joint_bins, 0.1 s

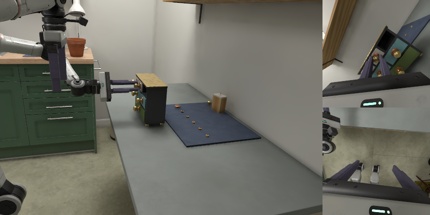R joints 116 27 -92 95 -66 98 -111, 429 -96 261, 0 0 -100, 0 -100 0, 128. L joints 77 33 -106 91 -21 -69 -117, 717 178 163, 100 8 0, 5 -63 -77, 23. Torso joints 322. Base. Camera 571 -949 497, 22 91 -36, 97 -22 6

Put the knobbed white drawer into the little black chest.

128 128 128 128 128 128 128 255 128 128 128 128 128 128 128 73 128 128 128 128
